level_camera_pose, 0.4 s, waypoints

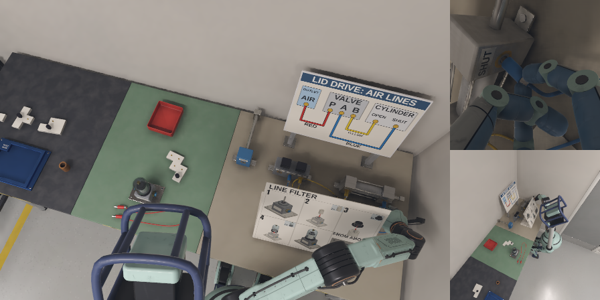R 622 1360 310, 11 77 64, -32 63 -71, 16, tips 0 29 103, 9 1 142, -10 4 144. Base. Camera 1408, 0 92 38, 100 0 0
R656840328511577564468563429016t500500500i500500500m500500500 B500500500

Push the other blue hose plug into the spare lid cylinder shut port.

R657839333511576564469563429005t500499498i483496490m518494489
